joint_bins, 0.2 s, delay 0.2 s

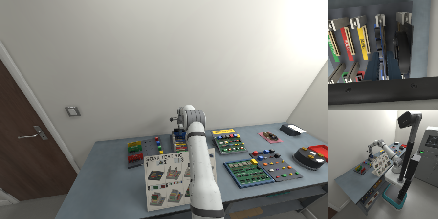R joints 10 56 64 0 60 -95, 743 -121 120, 0 1 -100, 100 -9 0, 13. Torso joints 583. Base. Camera 13 136 791, 86 -13 -49, -15 -99 0

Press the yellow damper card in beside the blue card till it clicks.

128 127 127 128 129 128 38 128 128 128 128
